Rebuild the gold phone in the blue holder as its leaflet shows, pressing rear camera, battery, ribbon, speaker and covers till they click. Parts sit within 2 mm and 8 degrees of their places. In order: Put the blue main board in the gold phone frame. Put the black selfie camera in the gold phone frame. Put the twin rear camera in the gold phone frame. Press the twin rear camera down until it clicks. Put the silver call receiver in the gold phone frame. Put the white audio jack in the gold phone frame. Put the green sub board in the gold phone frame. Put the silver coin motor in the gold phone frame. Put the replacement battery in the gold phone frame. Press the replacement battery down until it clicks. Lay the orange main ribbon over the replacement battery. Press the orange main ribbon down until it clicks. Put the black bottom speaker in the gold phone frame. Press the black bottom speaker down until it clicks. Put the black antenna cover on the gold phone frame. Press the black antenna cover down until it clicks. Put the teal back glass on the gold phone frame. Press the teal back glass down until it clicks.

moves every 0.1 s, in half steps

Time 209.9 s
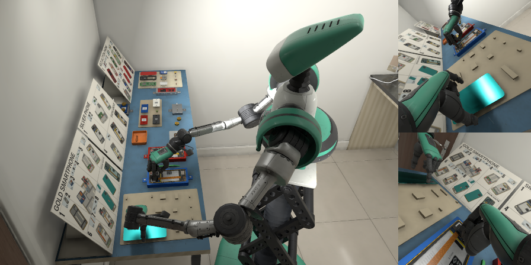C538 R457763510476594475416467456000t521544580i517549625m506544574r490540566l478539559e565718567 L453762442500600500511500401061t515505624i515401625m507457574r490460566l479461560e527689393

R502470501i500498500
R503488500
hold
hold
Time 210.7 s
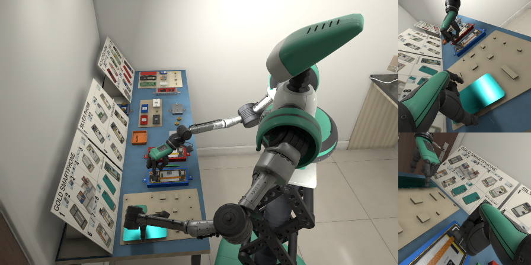C538 R457758510476594475416467456000t521544580i517548624m506544574r490540566l478539559e565718567 L453762442500600500511500401061t515505624i515401625m507457574r490460566l479461560e527689393

L500500500t500503500i504497500m499495522
Lt500505499i507494499m498473543
Lt500506499i507494499m499448545
Lm499445527
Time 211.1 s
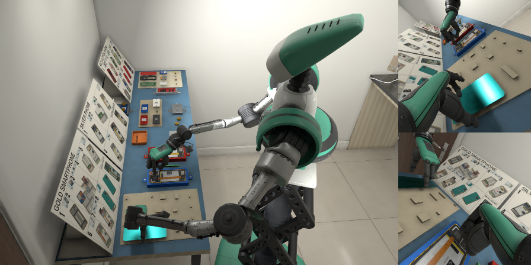C538 R457758510476594475416467456000t521544580i517547624m506544574r490540566l478539559e565718567 L453762442500600500511500401081t515510624i521395624m504433617r490460566l479461560e527689393

Lm503462508
Lm502483500
hold
R504500505 L500502500t500497501i500503501m500503500
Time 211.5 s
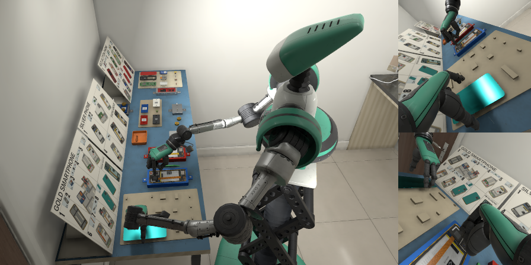C538 R457758510476594475416467456000t521544580i517547624m506544574r490540566l478539559e565718567 L453762442500600500511500401096t515512623i523394624m506394626r490460566l479461560e527689393

R521498521502500501500 L499514502t500495502i500505502
R542494540502500504500 L496524502t500496501m500504500
R560492556501500506500 L498524503498500499500t500495501i500505501m500503500
R570492564500500507500 L499516502i500499500m500501500r500500499l500500499
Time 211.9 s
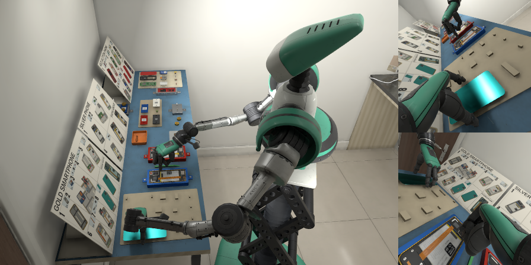C538 R465757518473593476417465456000t521544580i517547624m506544574r490540566l478539559e574720575 L452766442501600500512499401092t515507624i523400626m506399625r490460566l479461560e526691395

R573490569501502508500 L502508501t500497501i500498499r500500498l500500498
R574490567501502508500 Lt500499500i501498499m500501500r501500500l500500501
R574490567501500506500 Lr500500501l500500501
R572492568501500506500 Lt500498500i501501499m500504500
